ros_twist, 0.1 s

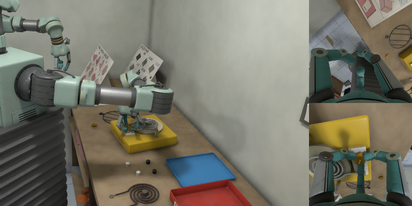R 439 -266 80, 0 0 -100, -33 94 0, 20, tips 0 -20 132, 15 9 131, -14 9 132. L 536 216 239, 26 0 -97, 68 -71 18, 10, tips 0 -1 147, 16 -9 108, -17 -9 108. Base. Camera -585 -944 756, 81 44 -40, 50 -86 8

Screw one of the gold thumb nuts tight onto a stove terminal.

right_twist: {linear: {x: 0.000, y: 0.000, z: 0.000}, angular: {x: -0.02, y: -0.02, z: -2.16}}
right_gripper: {position: 0.005}
right_thumb: {thumb_x: 0.000, thumb_y: 0.000, thumb_z: 0.000}
right_index: {index_x: 0.000, index_y: 0.000, index_z: 0.000}
right_middle: {middle_x: 0.000, middle_y: 0.000, middle_z: 0.000}
left_twist: {linear: {x: 0.000, y: 0.000, z: 0.000}, angular: {x: 0.00, y: 0.00, z: 0.00}}
left_gripper: {position: 0.010}
left_thumb: {thumb_x: 0.000, thumb_y: 0.000, thumb_z: 0.000}
left_index: {index_x: 0.000, index_y: 0.000, index_z: 0.000}
left_middle: {middle_x: 0.000, middle_y: 0.000, middle_z: 0.000}
cmd_vel: {linear: {x: 0.000, y: 0.000}, angular: {z: 0.00}}
